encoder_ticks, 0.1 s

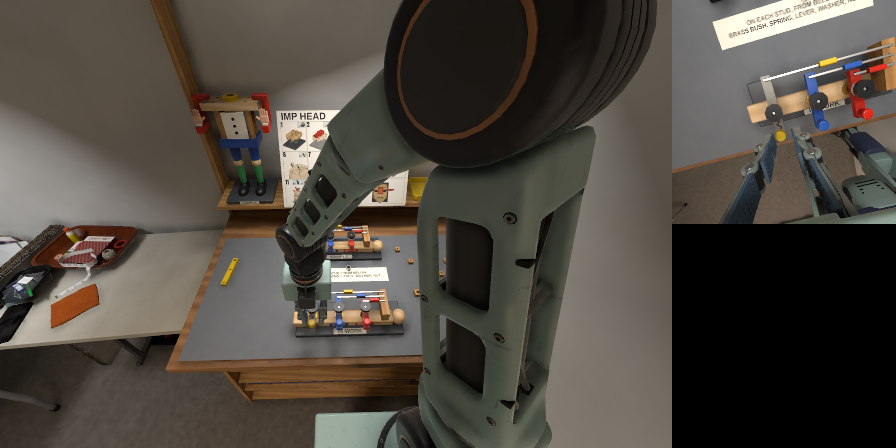R joints -15 16 20 134 -11 31 43, 308 183 994, 0 -1 -100, 0 -100 1, 28. Torso joints 446. Base. Camera 3 133 1587, 73 -2 -68, -2 -100 0
1875,2231,2274,3578,1925,2403,2543,28,446,0,0,2048

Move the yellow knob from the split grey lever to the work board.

1866,2244,2270,3573,1917,2395,2554,28,446,0,0,2048
